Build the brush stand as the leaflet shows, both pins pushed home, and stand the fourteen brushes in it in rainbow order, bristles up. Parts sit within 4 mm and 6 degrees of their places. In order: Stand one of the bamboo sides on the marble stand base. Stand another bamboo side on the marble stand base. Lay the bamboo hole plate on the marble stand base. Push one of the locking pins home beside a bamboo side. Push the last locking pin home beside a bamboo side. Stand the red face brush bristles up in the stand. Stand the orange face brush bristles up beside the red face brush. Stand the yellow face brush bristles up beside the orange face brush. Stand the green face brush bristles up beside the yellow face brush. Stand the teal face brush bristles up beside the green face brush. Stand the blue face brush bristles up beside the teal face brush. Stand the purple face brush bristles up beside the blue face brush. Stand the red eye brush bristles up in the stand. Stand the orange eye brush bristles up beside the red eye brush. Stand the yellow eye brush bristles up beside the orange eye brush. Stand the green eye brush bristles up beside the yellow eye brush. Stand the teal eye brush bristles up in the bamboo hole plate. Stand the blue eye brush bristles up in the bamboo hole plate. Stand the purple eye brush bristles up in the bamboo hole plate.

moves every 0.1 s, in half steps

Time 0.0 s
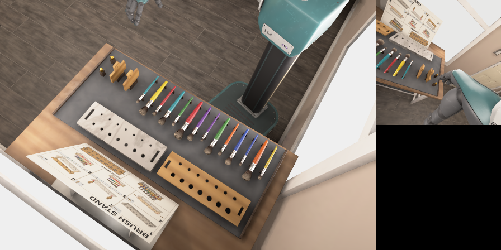C568 R478711445500600500426500432096t515488623i521606624m504606625r487607622l472604602e543636523

R502500499
B501498504
B502492515
B504483531
B506475545
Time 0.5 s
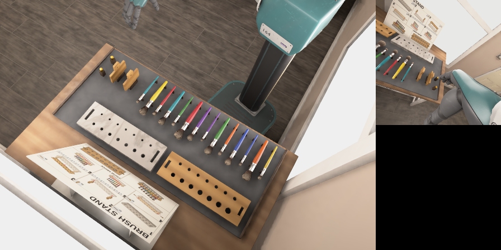C568 R475711441500600500430500429096t515488623i521606624m504606625r487607622l472604602e537636522

B509469557
B511465565
B512462571
B512462573
B511463572
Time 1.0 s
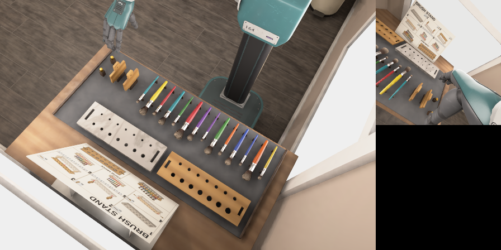C568 R459711415500600500451500413096t515488623i521606624m504606625r487607622l472604602e501636511

B510465566
R506498498 B509469558
B507475547
B505482534
B503490519
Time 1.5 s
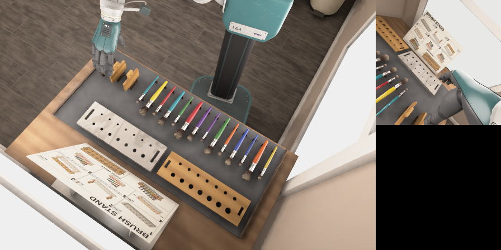C568 R453711394500600500468500405096t515488623i521606624m504606625r487607622l472604602e474636496

hold
hold
hold
R500500500
hold
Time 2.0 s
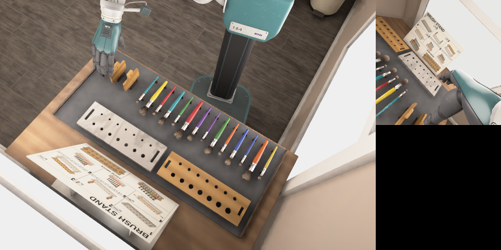C568 R453711394500600500468500405096t515488623i521606624m504606625r487607622l472604602e473636495

hold
hold
hold
Rm500499500
Ri498500500m500488501r500494501l500499500
Ri496500500m500457488r500467498l502482507
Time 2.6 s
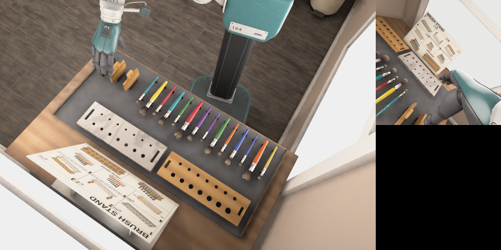C568 R453711394500600500468500405096t515488623i521606624m504603626r487605622l472604603e473636495

Ri495500500m502443464r502439474l505451500
Rm502458455r502447453l507439474
Ri498500500m502482467r504472453l505458452
Rl503486463
Rm500498493r500499492l500500482
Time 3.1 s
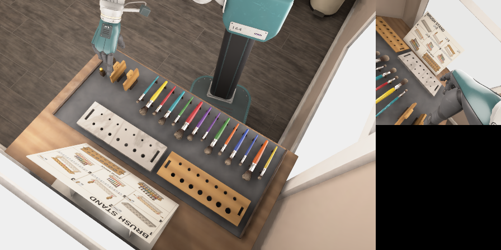C568 R453711394500600500468500405071t515488623i515605624m506543578r490539570l478538564e473636495

Rm500500496r500500498l500501496
R503502501500498500500t500505501i500495501r500501496l501501497
R501504504499492503500t500510502i500490502
R500508506497484505500t500512501i500488501
R499514511496476506500t500513500i500487500
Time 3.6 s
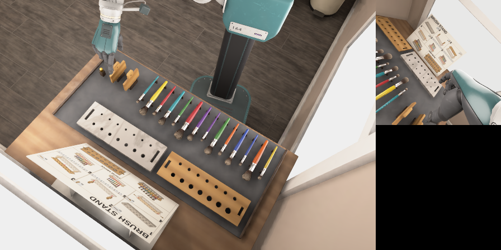C568 R452713395498600499476498403054t515499625i515593626m506543575r490540566l479539560e472639496

R497518516496470508500t500510500i500489500
R496520518495466510500t500511500i500488500
R497520516495466510500t500512500i500488500
R497520516495466510500t500510500i500488500
R497520516495464510500t500509500i500488500
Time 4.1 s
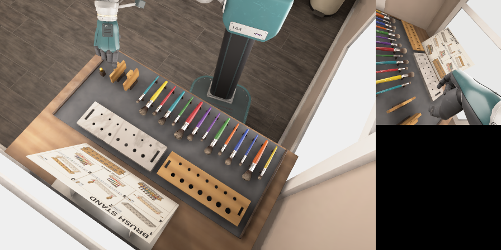C568 R450718400491599492507493401027t515516625i515574626m506543575r490540566l479539560e471651504

R497522516495464510500t500509500i500495500
R496522518497464510500t500509500i500494500
R498520518497464510500t501507499i501490498m500500499r500500499l500500499
R495520516495464510500t500501500i500498500m500500499r500500499l499500500
R495520516494464508500t500504499i500497499l500500501
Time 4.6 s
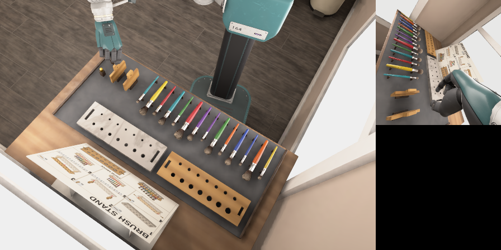C568 R449724404486598484540490409013t516526624i516565625m506543574r490540566l478539559e470663508

R495520516494464508500t501517495i502485495m500500498r500500498l500500499
R495522516495464510500t500503500i500499500m500500501r500500501l501500500
R495522516495464510500t499496501i498507502r500500501
R495520516495466510500
R495520516495468510500
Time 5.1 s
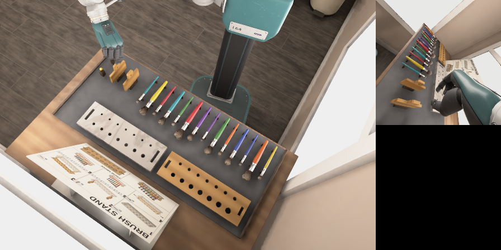C568 R447729408485595474566491425010t515529624i515565625m506543575r490540566l479539560e469672509

R495518516497470510500
R496520514498474507500
R499524509497480505500
R499526504499486503500
R501522502
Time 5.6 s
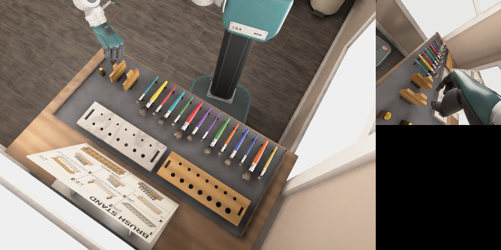C568 R446736411486594468581493442012t515528624i515566625m506544575r490540566l479539560e467675508

R500514500
hold
R502500499
hold
hold
R502500499
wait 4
R504498499
hold
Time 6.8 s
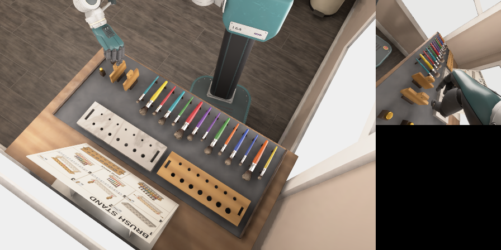C568 R446738412486594469581493442012t515528624i515566625m506544575r490540566l479539560e467675508

R504498499
hold
hold
R501516502
R499532504498502501500
R501538502
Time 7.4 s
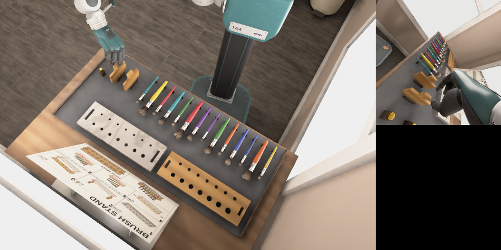C568 R446740412485594469581493442012t515528624i515566625m506544575r490540566l479539560e467675508

R501536502
R502528499
R502518499
hold
hold
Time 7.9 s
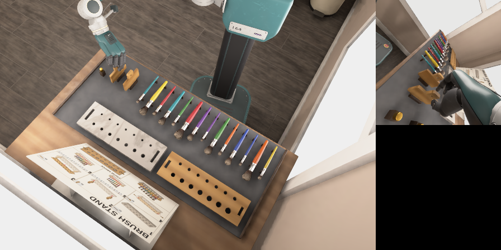C568 R445747412485594468581493441012t515528624i515566626m506544575r490540566l479539560e466676507

Rt500502500i500497500
R502500499t500504500i500495500
Rt500504500i500494500
Rt500504500i501494500
Rt500503500i501494500
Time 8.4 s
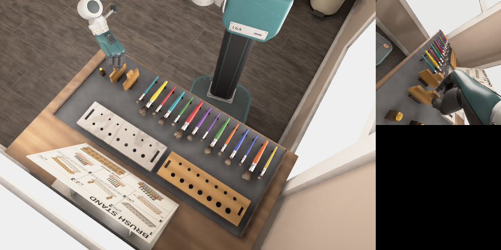C568 R445747412485594468580493441005t515531624i515561626m506543575r490540566l479539560e466676507

Rt500503500i501494500
Rt500503500i501494500
Rt500504500i501494499
Rt500501500i500496499
Rt501506498i501493497m500500497r500500498l500500498
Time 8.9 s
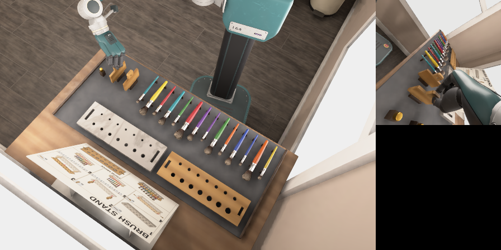C568 R445747412485594468581493441000t515534625i516554626m506543575r490540566l479539560e466676507

Rr500500497
Rt501508498i501493498m500500497r500500497l500500497
Rm500500497r500500497
Rm500500497r500500497l501501498
Rm500500497l501501498
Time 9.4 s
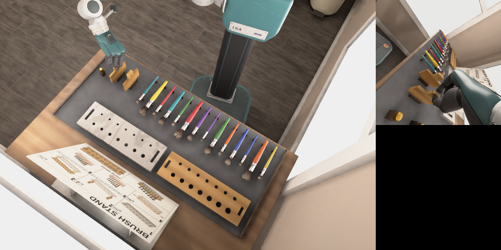C568 R445747412485594468580493441000t515535624i516554626m506544570r490540561l479539556e466676507

R502496499
R502482499m500500497r500501498l500501498
R502462499
R501438489501500504500
R495428474503500508500
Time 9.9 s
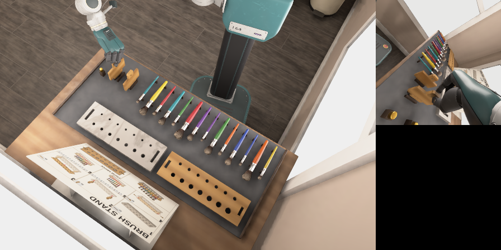C568 R445740411484593468581494441000t515535624i516554626m506544566r490541559l479541553e467675508

R483450444504502513500
R473482414505502520500
R467500397504502524500
R469504396505502526500
R470504398505502528500
